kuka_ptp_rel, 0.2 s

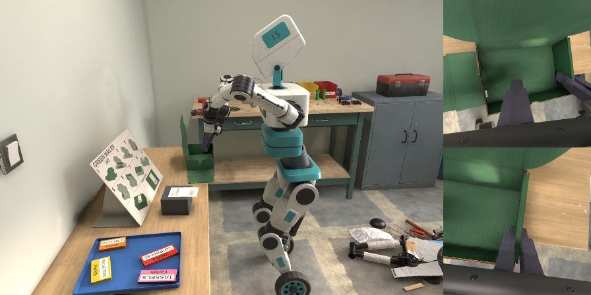R joints 104 35 -115 123 -117 69 -86, 458 -119 33, 43 2 -90, 4 -100 0, 9. L joints 127 27 -127 111 109 -43 76, 461 43 112, 22 -30 -93, 3 -95 32, 0. Torso joints 333. Base. Camera 399 1593 698, -2 -93 -36, -100 3 -3

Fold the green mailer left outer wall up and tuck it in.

R: PTP_REL {A1 -0.02, A2 0.01, A3 -0.02, A4 0.02, A5 -0.05, A6 -0.01, A7 0.03}
R: GRIP(0.0)
L: PTP_REL {A1 -1.54, A2 13.73, A3 0.85, A4 8.75, A5 -11.01, A6 -0.47, A7 1.72}
